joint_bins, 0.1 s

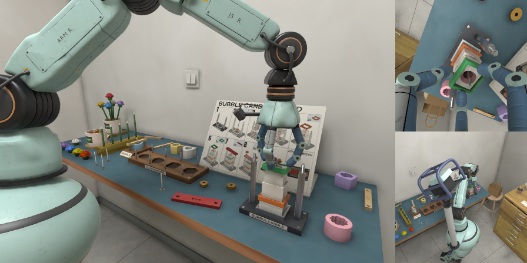R joints 84 42 79 10 59 -60, 48 -589 965, 0 0 -100, 87 -49 0, 49, tips 0 -27 146, 30 19 147, -30 19 148. Torso joints 271. Base. Camera -466 -466 1174, 96 13 -26, 13 -99 -2

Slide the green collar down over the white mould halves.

129 127 131 128 126 126 87 128 128 128 128 128 128 128 128 128 128 128 128 128
